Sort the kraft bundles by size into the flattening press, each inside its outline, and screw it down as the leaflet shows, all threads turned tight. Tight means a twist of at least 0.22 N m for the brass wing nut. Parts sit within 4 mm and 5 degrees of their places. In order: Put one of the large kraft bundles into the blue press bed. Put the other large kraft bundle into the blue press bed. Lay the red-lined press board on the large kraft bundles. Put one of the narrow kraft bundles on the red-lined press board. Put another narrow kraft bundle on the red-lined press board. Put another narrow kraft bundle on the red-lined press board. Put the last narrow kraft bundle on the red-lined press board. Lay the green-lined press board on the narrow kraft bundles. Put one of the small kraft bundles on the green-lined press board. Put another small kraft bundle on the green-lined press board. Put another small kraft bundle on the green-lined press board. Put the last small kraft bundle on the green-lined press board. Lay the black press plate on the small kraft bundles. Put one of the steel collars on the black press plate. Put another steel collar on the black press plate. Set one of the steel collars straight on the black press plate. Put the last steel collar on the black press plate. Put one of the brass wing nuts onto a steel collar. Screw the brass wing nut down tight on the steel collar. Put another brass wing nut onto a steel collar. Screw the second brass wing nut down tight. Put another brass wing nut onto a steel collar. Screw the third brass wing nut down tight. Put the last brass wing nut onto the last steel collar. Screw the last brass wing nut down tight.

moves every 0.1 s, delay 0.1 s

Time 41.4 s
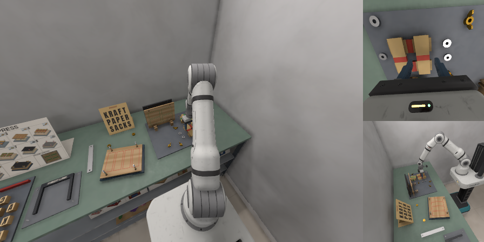C546 R518686414500600500411500454058e520554357

R500515499
R500511499
R500505500
R500502500
hold
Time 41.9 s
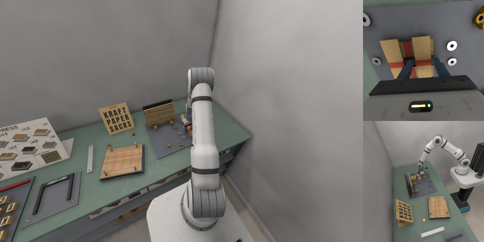C546 R518693414500600500411500454058e520558360

R500500500500500500475
hold
hold
hold
hold
hold
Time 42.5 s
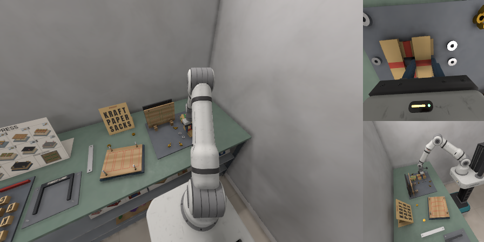C546 R518693414500600500411500454040e520558360

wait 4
R500492500
R499483499
R492475495
R483473490500502500500
R469474484500503500500
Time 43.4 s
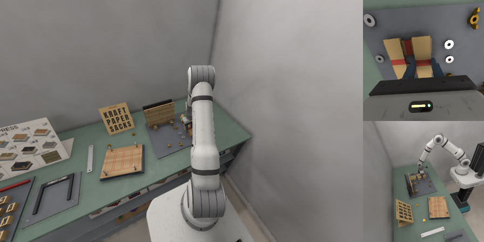C546 R517687414500600500411500454039e519554357

R457478478499503500500
R450483474499503500500
R449488472500503500500
R449491472500503500500
R449492472500503500500
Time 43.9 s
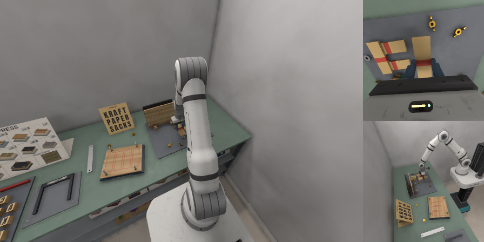C546 R497677403500600500409500459039e508545347

R448493473500503501500
R448494473500503501500
R448495472499503501500
R448495472499503500500
R447495473500503500500
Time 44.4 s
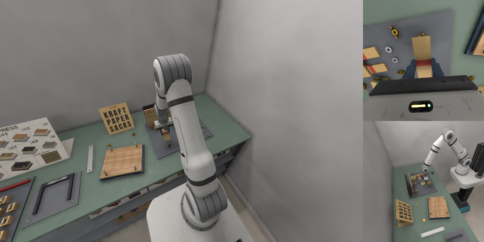C546 R470674389500600500407500464039e494541338

R447494473500503500500
R448494472500503501500
R448495473500503501500
R448495473500503501500
R448495473
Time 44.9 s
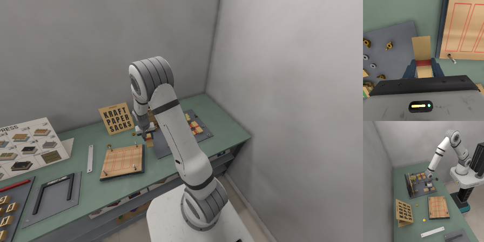C546 R444671375500600501405500469039e481541329

R448494472499503500500
R448494473500503500500
R448495473500503501500
R448495473500503501500
R448495472500503501500
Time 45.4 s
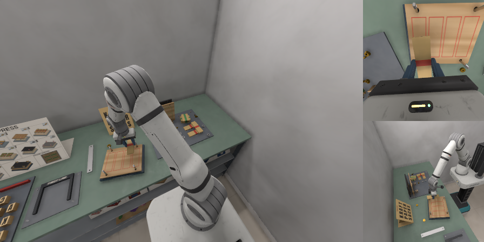C546 R417669361500600500404500473039e469544321

R448496472500503500500
R449500473500503500500
R453505476499503500500
R466511482499502501500
R479514489500502501500
